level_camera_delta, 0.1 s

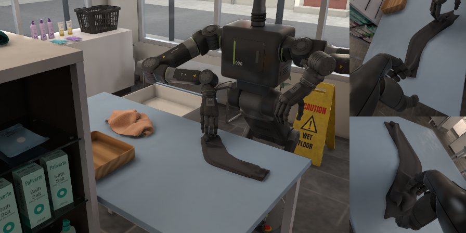R 163 716 1443, 0 100 -3, 0 -3 -100, 60, tips 15 9 124, 21 84 126, 4 84 125, -13 85 121, -28 87 109. L 417 566 1235, 14 99 2, 98 -14 11, 44, tips 15 -17 124, 21 -76 125, 4 -76 125, -13 -76 122, -27 -79 109. Base. Camera 1557, 0 41 91, 100 0 0

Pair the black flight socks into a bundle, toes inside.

R500503499500500500505t500496500i500504500m500504500r500504500l501501500 L500500500t500501500i500500500m500501500r500500500l500500500 B500500500
